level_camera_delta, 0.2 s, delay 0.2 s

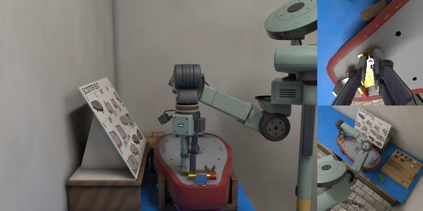R 75 306 904, 0 100 -1, 47 1 88, 11. Base. Camera 451, 0 15 99, 100 2 0

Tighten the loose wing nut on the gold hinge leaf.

R500500500500499500512
